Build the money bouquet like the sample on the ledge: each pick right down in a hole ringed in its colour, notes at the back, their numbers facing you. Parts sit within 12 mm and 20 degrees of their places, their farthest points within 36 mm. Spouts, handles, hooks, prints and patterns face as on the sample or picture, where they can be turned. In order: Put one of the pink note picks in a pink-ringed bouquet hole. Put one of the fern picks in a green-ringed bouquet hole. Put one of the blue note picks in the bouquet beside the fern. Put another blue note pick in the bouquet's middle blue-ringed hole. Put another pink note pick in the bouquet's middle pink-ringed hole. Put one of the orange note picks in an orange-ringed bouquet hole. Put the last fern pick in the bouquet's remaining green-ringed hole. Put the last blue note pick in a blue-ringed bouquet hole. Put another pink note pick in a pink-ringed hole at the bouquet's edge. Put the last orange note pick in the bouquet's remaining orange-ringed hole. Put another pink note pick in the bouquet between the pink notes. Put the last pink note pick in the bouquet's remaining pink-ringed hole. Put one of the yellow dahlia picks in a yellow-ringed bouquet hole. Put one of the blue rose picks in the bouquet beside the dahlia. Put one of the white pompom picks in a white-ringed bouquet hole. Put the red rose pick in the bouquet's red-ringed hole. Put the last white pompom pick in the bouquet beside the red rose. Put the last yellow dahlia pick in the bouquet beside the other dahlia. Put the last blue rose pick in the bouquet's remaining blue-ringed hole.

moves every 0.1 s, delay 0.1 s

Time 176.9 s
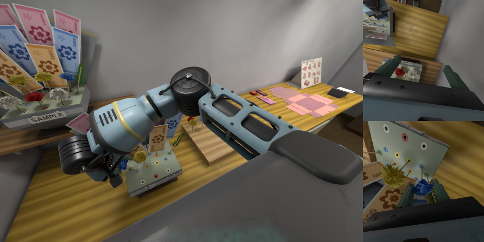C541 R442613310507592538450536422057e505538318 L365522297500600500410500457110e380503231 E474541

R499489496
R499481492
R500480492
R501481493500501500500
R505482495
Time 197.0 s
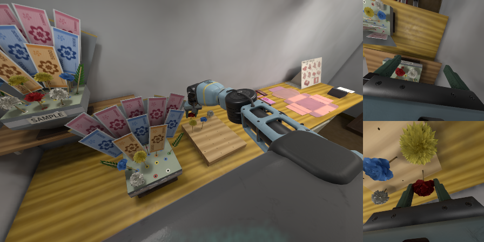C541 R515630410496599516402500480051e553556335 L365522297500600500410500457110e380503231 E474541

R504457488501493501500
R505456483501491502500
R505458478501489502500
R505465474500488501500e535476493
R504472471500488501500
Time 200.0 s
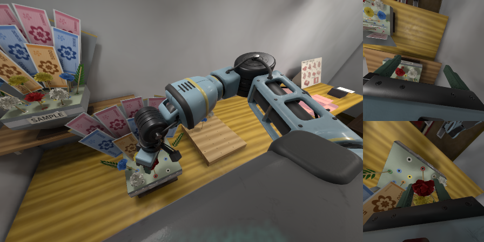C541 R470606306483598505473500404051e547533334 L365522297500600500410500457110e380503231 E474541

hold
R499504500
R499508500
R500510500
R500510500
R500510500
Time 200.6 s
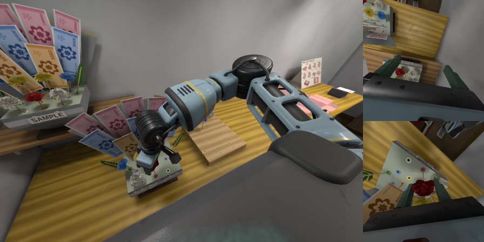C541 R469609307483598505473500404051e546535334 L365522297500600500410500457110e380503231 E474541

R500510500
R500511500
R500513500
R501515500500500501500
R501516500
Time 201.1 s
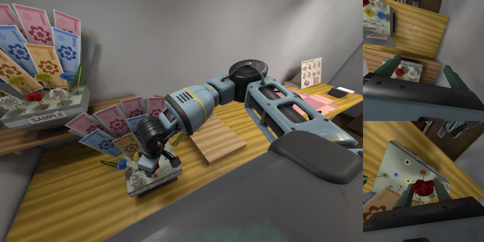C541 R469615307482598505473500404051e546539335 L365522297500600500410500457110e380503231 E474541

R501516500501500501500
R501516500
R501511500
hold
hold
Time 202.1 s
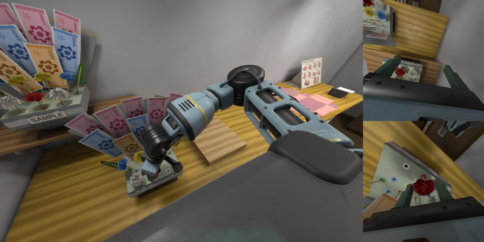C541 R470618306481598506473501404056e546541335 L365522297500600500410500457110e380503230 E474541

R507480500500501500500
R509482502499502500500
R513483505500503499500
R519484511501506499500e522487499
R526486517501509499500e531488498
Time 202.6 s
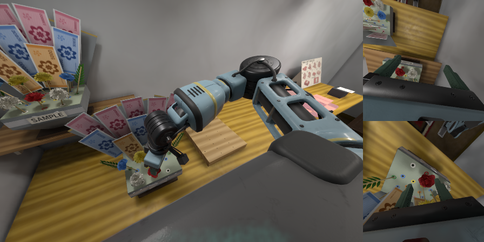C541 R476607308482598507470501405056e552535334 L365522297500600500410500457110e380503230 E474541

R535490525501511499500e541493496
R541494530502513499500e547497494
R542499533502514499500e547502492
R540502535503514499500e545505491
R539504536503514499500e542506489
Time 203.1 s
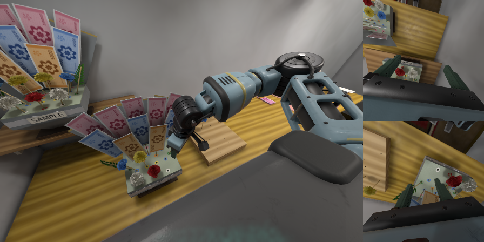C541 R498604325486598515446505416056e579533331 L365522297500600500410500457110e380503230 E474541

R538505538503514500500e539507487
R536504540504514500500
R535505541504514500500
R532506543504514501500
R529506546504515502500
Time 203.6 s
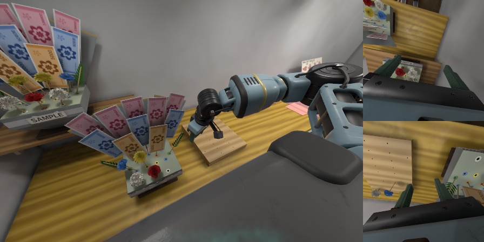C541 R518606347490596525426509434056e598537323 L365522297500600500410500457110e380503230 E474541

R525505547504515502500
R523505548505515502500e505502497
R521505549505516502500
R520505549505516503500
R520506549505515504500
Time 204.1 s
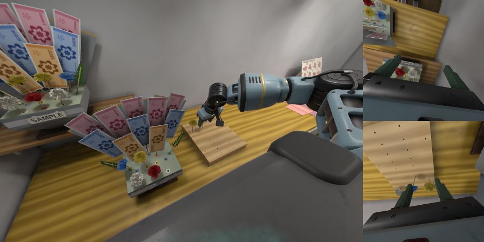C541 R531609374494594534409509460056e601540321 L365522297500600500410500457110e380503230 E474541

R520507549505515504500
R519508550505515504500
R518510550506515504500
R518514547506514504500
R518518546505513504500e481509510
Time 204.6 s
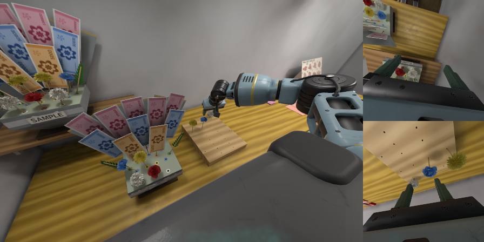C541 R541614398498590543401505485056e598543324 L365522297500600500410500457110e380503230 E474541

R517524543505512503500e478512511
R516528539505510502500e476517511
R514531532504508502500e476520510
R511525528503506502500e477519508
R508520521502503501500
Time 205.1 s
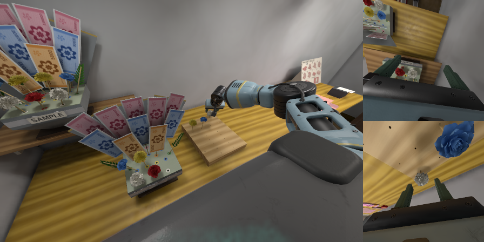C541 R551629421503587549400500506056e583553331 L365522297500600500410500457110e380503230 E474541

R505516515501501500500
R501507508
hold
hold
hold
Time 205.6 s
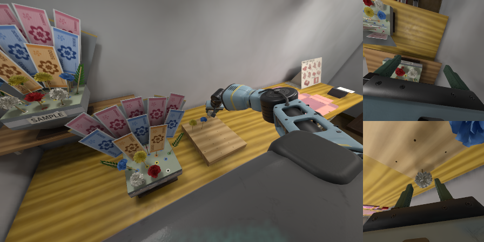C541 R553633425503587550400500507056e579557332 L365522297500600500410500457110e380503231 E474541

hold
R500507504500500500510
R500513508
R500517510
R500518511
R501517510
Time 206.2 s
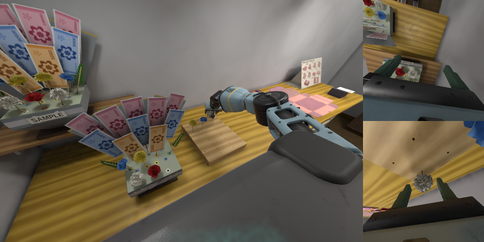C541 R553639428503587550400500507066e570564333 L365522297500600500410500457110e380503231 E474541

R500513508
R500507504
hold
hold
hold
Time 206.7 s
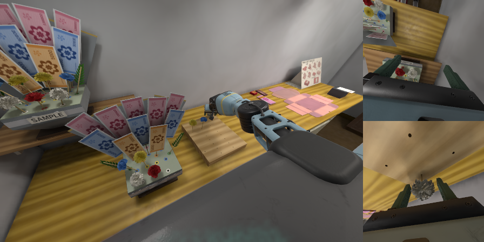C541 R553644431503587549400500507066e563569332 L365522297500600500410500457110e380503231 E474541

R501500500500500500495
hold
R500500500500500500495
R500500500500500500495
hold
R500500500500500500495
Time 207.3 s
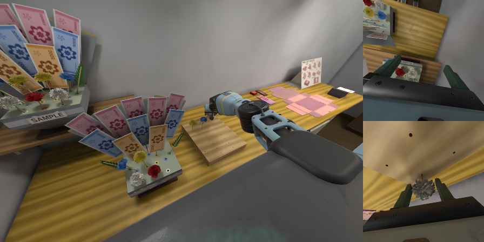C541 R553644431503587550400500507056e564569332 L365522297500600500410500457110e380503231 E474541

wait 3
R500500500500500500495
hold
R500500500500500500504
hold
hold
R501497500
R502493500
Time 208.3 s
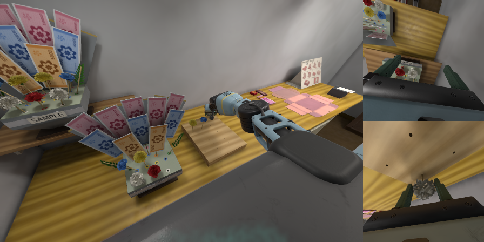C541 R554644431503587550400500507054e564569332 L365522297500600500410500457110e380503231 E474541

R501489500
R501486500
R500483500
R500479500
R500478499
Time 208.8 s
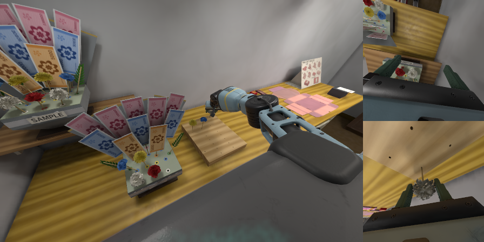C541 R554635431503587550400500507054e570562333 L365522297500600500410500457110e380503231 E474541

R499477497
R498478489499502500500
R497479481499503501500
R494481469498504501500
R492482460498506501500
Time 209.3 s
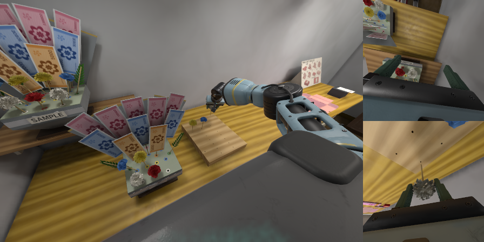C541 R552623423505587549401499511054e583551331 L365522297500600500410500457110e380503231 E474541

R490484454498507502500
R488487450497507502500
R486489448497507502500
R485490448497507502500e517489490
R483490448496507502500
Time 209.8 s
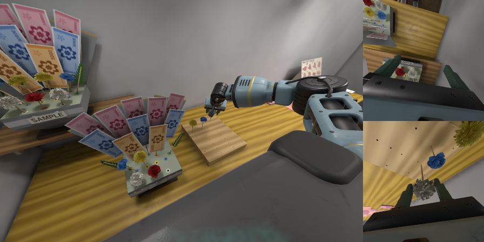C541 R545615396508589546403496524054e597543324 L365522297500600500410500457110e380503231 E474541

R480490449496508502500
R479491450497508502500
R478491450497507502500
R477491451496507502500
R476491451496507502500
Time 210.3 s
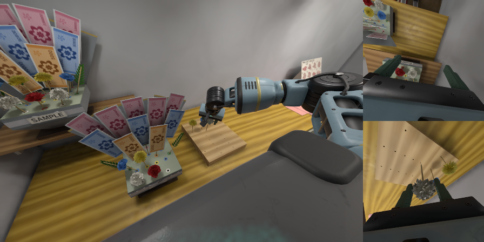C541 R535610371509591541407493536054e600541323 L365522297500600500410500457110e380503231 E474541

R475492451497507502500e485492508
R474492452497507502500
R472492453496507502500
R470491454496507502500
R467493456497506502500
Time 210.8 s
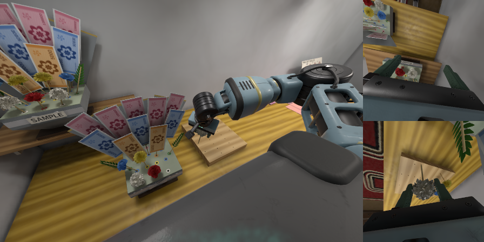C541 R519604342510594534414492550054e588537328 L365521297500600500410500457110e380503230 E474541

R463495459498505502500e456492514
R459496463498505503500e451492512
R457497466499504504500e450495509
R461502470499503504500e453500506
R466507474500502504500
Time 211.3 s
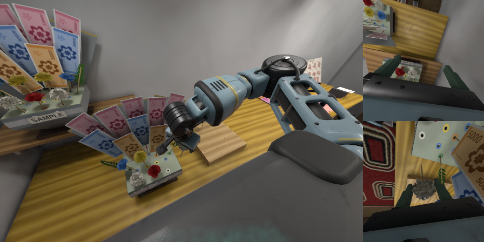C541 R499603324508595531418488556054e567534334 L365522297500600500410500457110e380503231 E474541

R475512482
R484514490
R493510495500500501500
R498504498
hold
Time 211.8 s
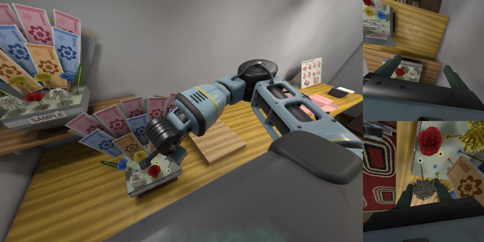C541 R489608316505595531420486558054e552537335 L365522297500600500410500457110e380503231 E474541

hold
R497501497498500501500
R495503494496499503500
R496505495497499502500
R498506497
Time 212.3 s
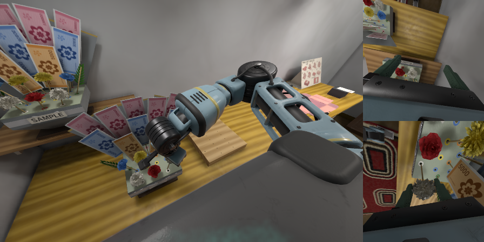C541 R488609314503596527419486558054e552539335 L365522297500600500410500457110e380503231 E474541

R498508499
R497509499
R497510499
R498509499
R498507499
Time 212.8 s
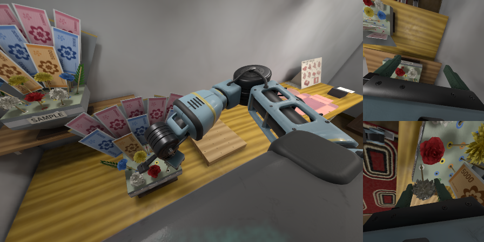C541 R487613314503596528419486558054e550541335 L365522297500600500410500457110e380503231 E474541

hold
hold
hold
R499499500
R500494501500500500500
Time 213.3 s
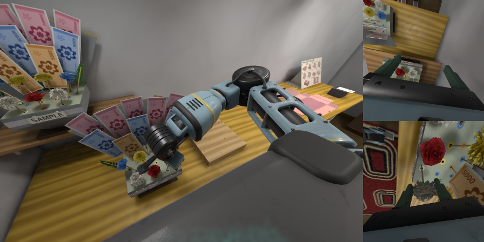C541 R486614314503596527419486558054e550542335 L365522297500600500410500457110e380503231 E474541

R503489503502500498500
R506488504502500496500
R506492504502500496500
R505496505503500496500
R503499503
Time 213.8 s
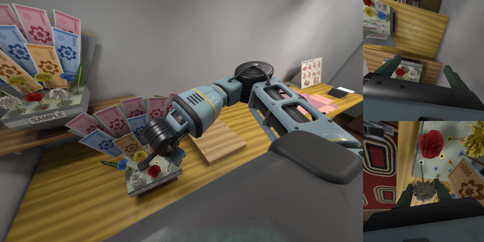C541 R489609316508595530419488557054e550538335 L365522297500600500410500457110e380503231 E474541

hold
hold
R500504500
R499508500
R498510499
R497510499
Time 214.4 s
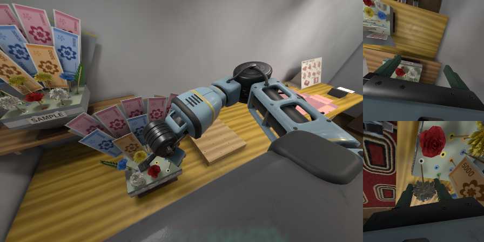C541 R489611316509595531419489557054e548540335 L365522297500600500410500457110e380503231 E474541

R497510499
R497509499
R498506499
hold
hold
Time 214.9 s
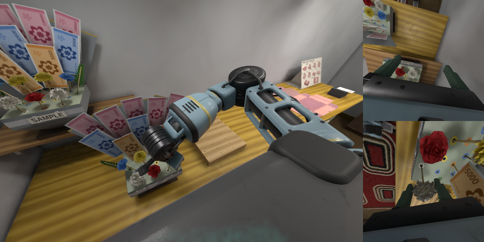C541 R488615316509594532419489557054e547542335 L365522297500600500410500457110e380503231 E474541

R500501500
R500502500
R499506499
R498510499e494503500
R497513498e491504499
R496515498501500499500e490508499
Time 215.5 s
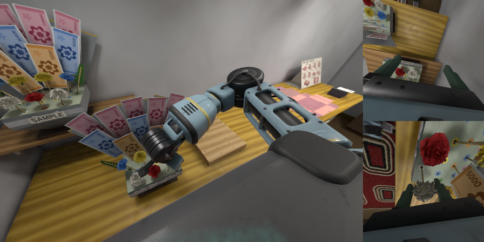C541 R487618315509594532419489557054e545543335 L365522297500600500410500457110e380503231 E474541

R496516498
R496515498
R497510498500500500500
hold
hold
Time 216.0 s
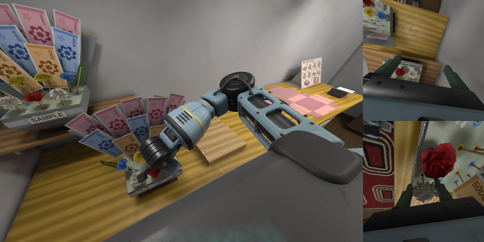C541 R485623315510594533419489557054e541546334 L365522297500600500410500457110e380503231 E474541

hold
R500502500499500501510
R500500500500500501505
R498492497500500500500
R497482493
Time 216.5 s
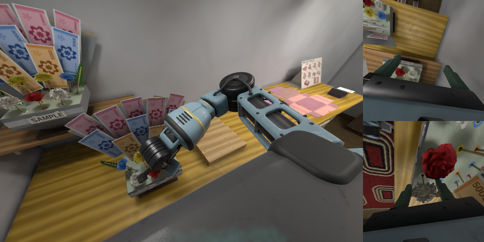C541 R486624314510594533419488557059e542546334 L365522297500600500410500457110e380503231 E474541

R498479493
R499480494
R501482498499498500500
R504483501499497499500
R509483505498496499500
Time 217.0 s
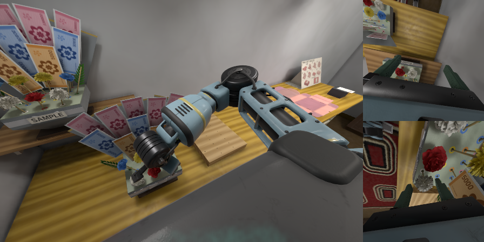C541 R485612312509594532418489555059e542539334 L365522297500600500410500457110e380503231 E474541

R513483509498493499500
R521487516497489498500
R528492522496486496500
R535498527495483496500
R540503530495481496500e560499493
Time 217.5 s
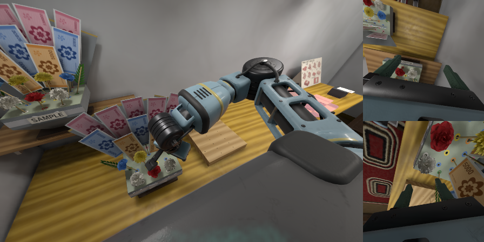C541 R494606318508595530409495542059e557536335 L365522297500600500410500457110e380503231 E474541

R541507532496480497500e560502489
R539509533498479499500e558506485
R534511535499480499500
R528508539501481500500
R519507543502482501500
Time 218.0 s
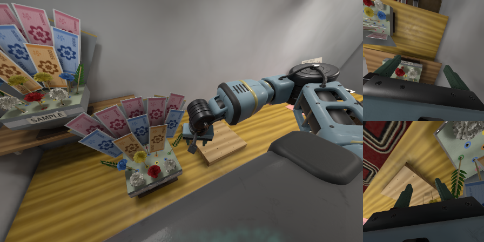C541 R516609336502596526400501506059e589538328 L365522297500600500410500457110e380503230 E474541

R512508547502483501500
R504508550503483501500
R499508552504484501500e496502502
R495508553504485501500e490501505
R493507551503486502500e486503508
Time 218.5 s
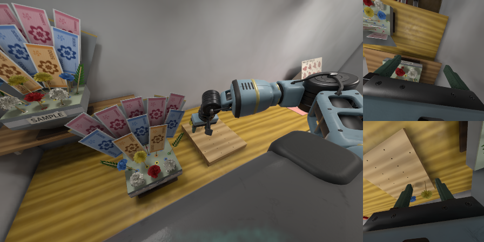C541 R521614365491595530404500471059e596542325 L365522297500600500410500457110e380503230 E474541

R491509545503489501500
R491510538502492500500
R493508529502495500500
R497509519
R499506509
